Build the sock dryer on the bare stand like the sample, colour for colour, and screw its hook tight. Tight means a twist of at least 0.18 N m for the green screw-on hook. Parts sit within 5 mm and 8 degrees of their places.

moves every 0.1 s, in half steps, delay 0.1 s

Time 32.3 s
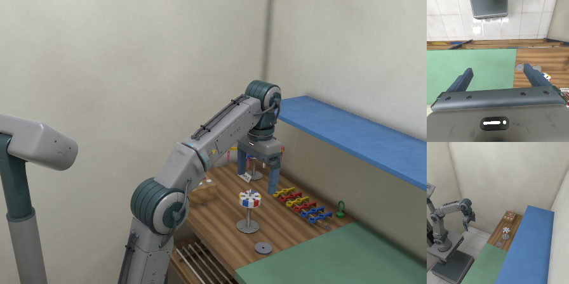C524 R531631481499600500442500582110e475615429

hold
B500500501
B500500505
B501500511
B501500519
B501500525
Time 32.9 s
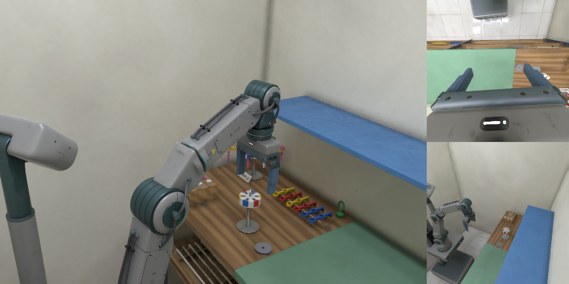C524 R530631482499600500441500581110e475615429

B501500530
B502500535
R499500502 B503500540
B503500546
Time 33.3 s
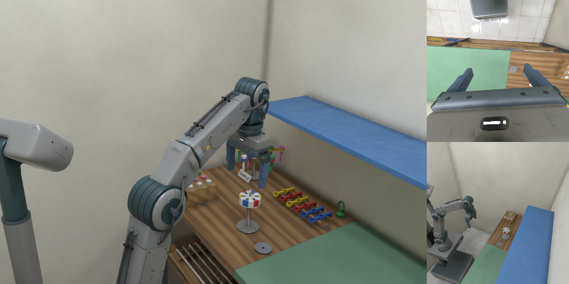C524 R523631489499600500435500576110e473615432

B503500551
B503500555
B503500560
R500500500 B503500564
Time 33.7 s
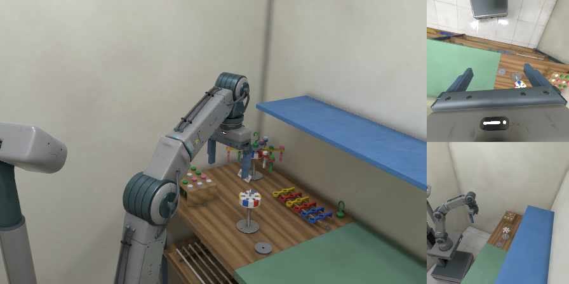C524 R513631499499600499427500568110e469615436

B503500569
R498500499 B504500572
B504500576
B505500580
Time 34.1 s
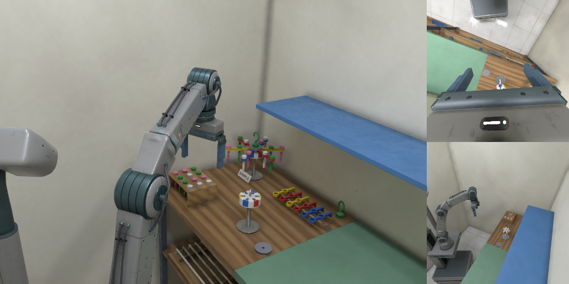C524 R492631512499600499414500551110e463615441

B505500583
B505500586
B505500588
B505500591
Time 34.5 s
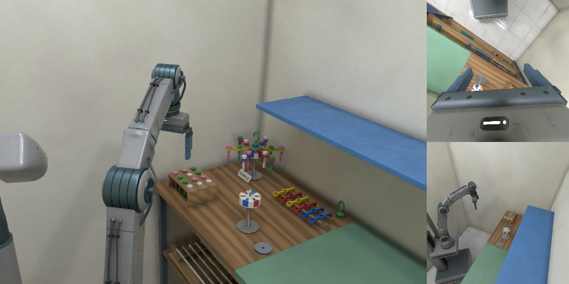C524 R467631521500600499405500530110e454615445

B505501592
B505501593
B505501593
B505501594
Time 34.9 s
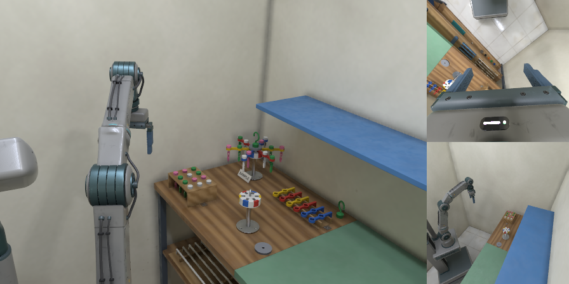C524 R437631524500600499400500505110e444615448

B505501594
B505501594
B505501592
B505501591
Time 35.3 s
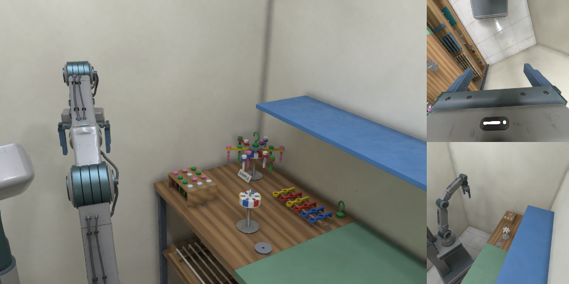C524 R406631519500600499402500479110e433615447

B505501589
B505501588
B505501586
B504501583
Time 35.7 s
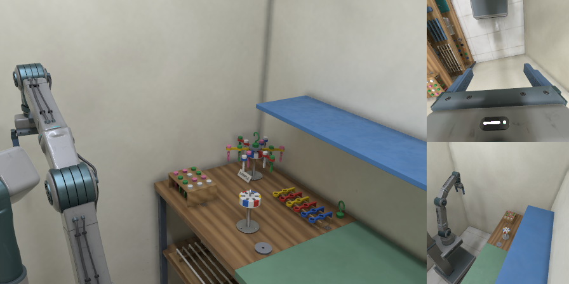C524 R379631507500600499411500455110e423615444

B504501579
B504501576
B504501573
B503501569
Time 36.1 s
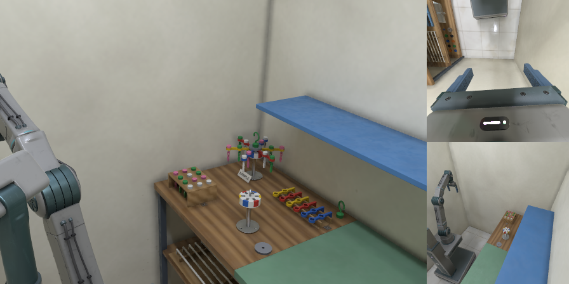C524 R358631491501600499423500436110e415615440

B503501564
B503501559
B503501555
B503501550
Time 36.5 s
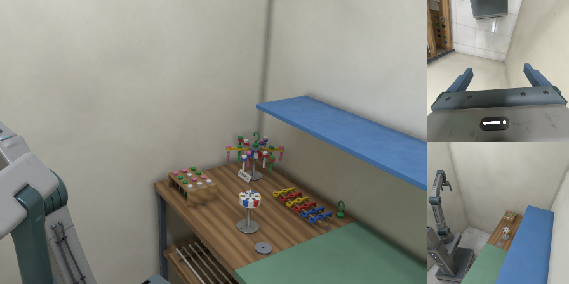C524 R344631474501600499436500423110e409615434

B502501545
R499500502 B502501540
B501501534
B501501529
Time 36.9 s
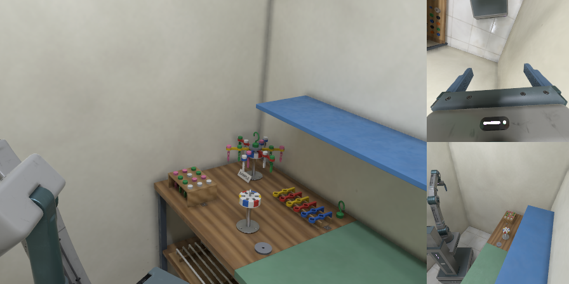C524 R335631461501600499447500415110e406615430

B501501523
B501501518
R501500502 B501501512
B500501506
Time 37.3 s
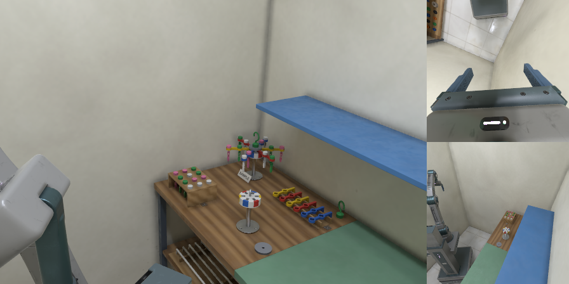C524 R332631453501600499453500412110e404615428

hold
hold
hold
B500500500
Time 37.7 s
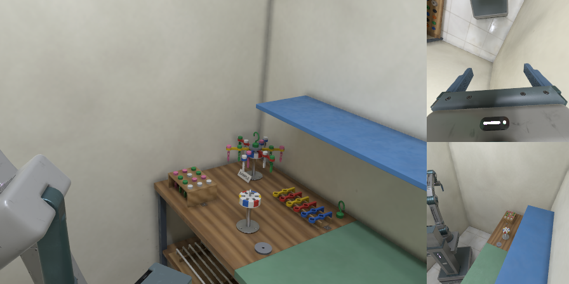C524 R332631452501600499454500411110e404615427

B501500498
B502500494
B504500488
B506500481
B509500475
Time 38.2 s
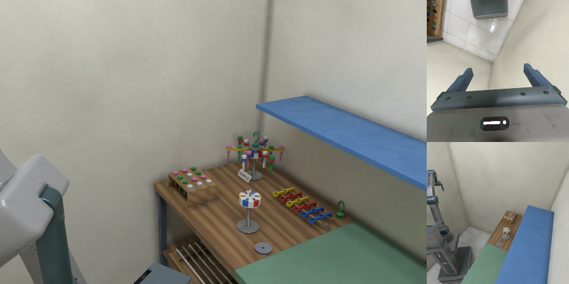C524 R331631454501600499453500412110e403615428

R499500502 B511500469
B513500464
B515499458
B517499453
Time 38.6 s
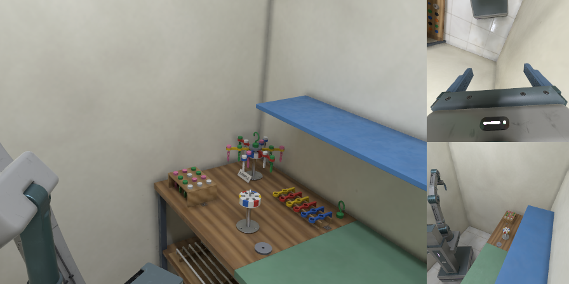C524 R331631464501600499447500415110e401615433

R501500502 B519499447
B521499443
B523498437
B524498431
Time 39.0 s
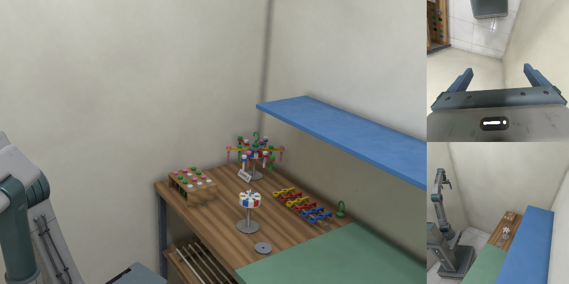C524 R332631482501600499436500423110e398615442

B526498427
B527497425
B529497421
B530497417
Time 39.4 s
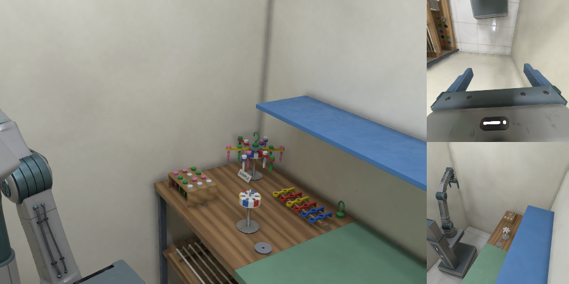C524 R338631507501600499423500436110e395615455

B531497417
B532496414
R502500501 B533496412
B534496411
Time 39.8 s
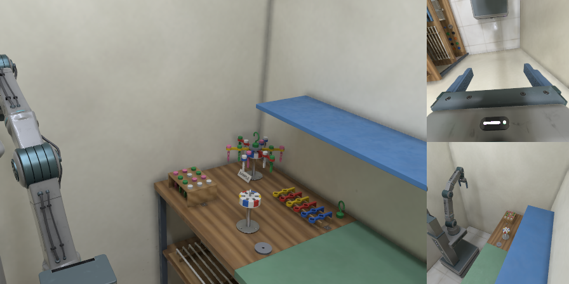C524 R352631535500600499411500455110e395615472

B535496411
B535496410
B535496409
B535496410
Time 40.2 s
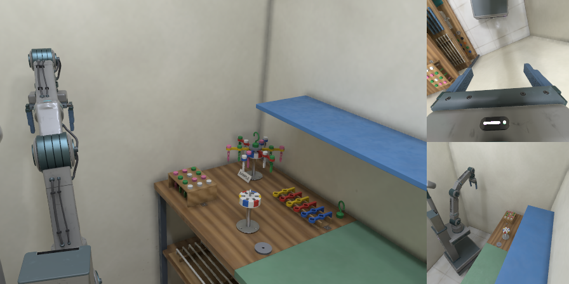C524 R374631562500600499402500479110e400615490

B536496410
B536496410
B536496410
B535496410
